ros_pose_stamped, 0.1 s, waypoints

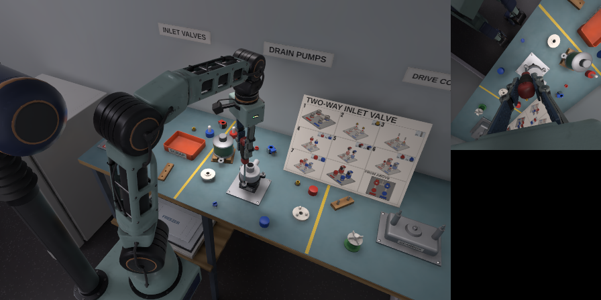R 414 -98 242, 0 1 -100, 56 83 1, 31. Base. Camera -224 -368 868, 65 35 -68, 45 -89 -2
pose: {position: {x: 0.4143, y: -0.0976, z: 0.2420}, orientation: {x: 0.296, y: 0.955, z: 0.006, w: 0.001}}
gripper: {position: 0.0305}
base: {forward: 0.0000, left: 0.0000, turn_left: 0.000}

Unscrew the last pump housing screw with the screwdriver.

pose: {position: {x: 0.4141, y: -0.0994, z: 0.2400}, orientation: {x: -0.032, y: 0.999, z: 0.003, w: -0.003}}
gripper: {position: 0.0000}
base: {forward: 0.0000, left: -0.0006, turn_left: 0.000}
